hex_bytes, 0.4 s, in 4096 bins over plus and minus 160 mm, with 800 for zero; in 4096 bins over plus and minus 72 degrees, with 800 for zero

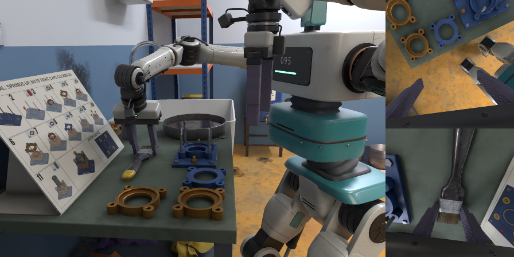R -157 315 884, 5 93 37, -99 0 13, 50. L 143 145 636, 0 100 0, 39 1 92, 128. Base. Camera 331, -1 27 96, 100 2 0

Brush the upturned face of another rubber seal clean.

62A7CE5587F283C831B06800800800800800800000800800800
